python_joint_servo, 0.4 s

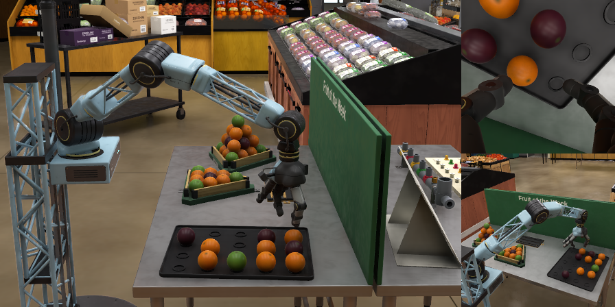R joints 49 54 28 67 -25 65 -133, 754 -475 102, 0 0 -100, -39 92 1, 67, tips 0 -46 176, 30 124 158, 0 44 178, -30 124 157. Torso joints 486. Base. Camera 487 -2325 845, 5 96 -28, 100 -5 -1
arm.servo_j([0.855, 0.941, 0.490, 1.169, -0.430, 1.135, -2.326])
arm.gripper.move(0.067)
arm.move_thumb(0.000, -0.046, 0.176)
arm.move_index(0.030, 0.124, 0.158)
arm.move_middle(0.000, 0.044, 0.178)
arm.move_ring(-0.030, 0.124, 0.157)
torso.move(0.486)
base.move(0.000, 0.000, 0.000)

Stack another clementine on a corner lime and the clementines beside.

arm.servo_j([0.839, 1.001, 0.481, 1.063, -0.439, 1.166, -2.353])
arm.move_ring(-0.030, 0.125, 0.157)
